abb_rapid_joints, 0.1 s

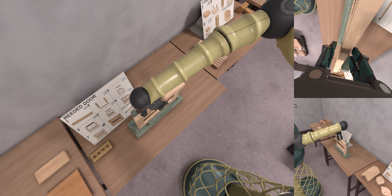R joints 107 37 56 97 96 93 -9, 735 -280 271, -20 -43 -88, 90 -44 1, 46. Torso joints 770. Base. Camera 660 -18 952, 19 -34 -92, -90 -44 -3
MoveAbsJ [107.1,37.3,56.2,97.3,95.9,93.5,-9.3], vmax, fine, tool0;
g_MoveTo 46.5;
Set_torso [769.8];
Set_base [0.0,0.0,0.0];

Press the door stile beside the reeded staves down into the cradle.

MoveAbsJ [107.1,37.3,56.2,97.1,95.9,93.5,-9.4], vmax, fine, tool0;
g_MoveTo 6.5;
